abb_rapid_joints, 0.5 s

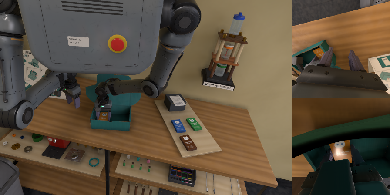R joints 15 0 -50 58 -27 -66 80, 350 19 28, 0 0 -100, -9 -100 0, 57. L joints -20 6 -10 112 -19 -86 -10, 315 178 163, 9 -1 -100, 64 76 5, 50. Torso joints 681. Base. Camera -571 -55 836, 81 -15 -57, -12 -99 10
T_ROB_R: MoveAbsJ [14.7,-0.2,-49.8,58.5,-27.3,-65.7,79.6], vmax, fine, tool0;
T_ROB_R: g_MoveTo 56.6;
T_ROB_L: MoveAbsJ [-20.4,5.6,-9.8,112.2,-19.4,-85.9,-9.5], vmax, fine, tool0;
T_ROB_L: g_MoveTo 49.8;
Set_torso [680.5];
Set_base [0.0,0.0,0.0];

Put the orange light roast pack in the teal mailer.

T_ROB_R: MoveAbsJ [15.3,-0.8,-50.6,56.1,-26.1,-64.1,79.0], vmax, fine, tool0;
T_ROB_R: g_MoveTo 67.6;
T_ROB_L: MoveAbsJ [-20.4,5.5,-9.8,112.2,-19.4,-85.9,-9.6], vmax, fine, tool0;
Set_base [0.1,-0.1,0.0];
